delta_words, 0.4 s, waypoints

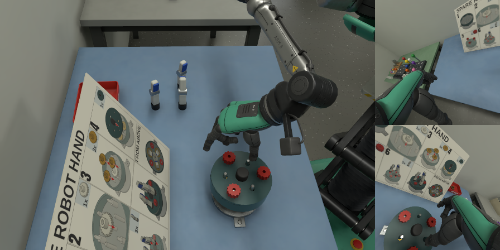R 100 558 380, 0 100 0, -96 0 28, 55, tips 15 0 126, 19 97 126, 5 44 94, -10 41 64, -22 40 56. L 342 445 75, 0 100 0, 75 0 66, 96, tips 15 12 123, 21 -106 124, 4 -106 125, -12 -107 122, -28 -104 102. Base. Camera 686, 2 78 62, 100 -2 0

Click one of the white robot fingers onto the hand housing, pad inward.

R right 0 open 16t500487498i497509498m502499481r500500502l501499503 L right 0 B500500500
